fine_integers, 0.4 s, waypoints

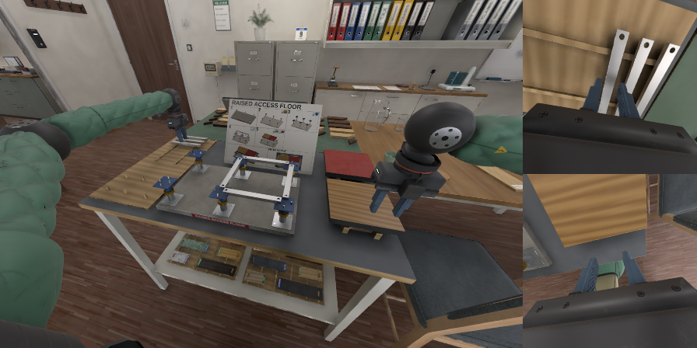R 499 -220 123, 0 0 -100, -3 -100 0, 42. L 921 626 35, 0 0 -100, 100 -3 0, 27. Base. Camera 147 20 452, 78 17 -60, 21 -98 0
49851,-21954,12329,-31395,513,-34,4194,92101,62634,3475,22540,21832,-25,2708,0,0,0

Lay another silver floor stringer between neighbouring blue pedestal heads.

49896,-21938,12305,-31379,515,-25,4195,92201,62647,703,22564,21805,4,2708,2,-1,0
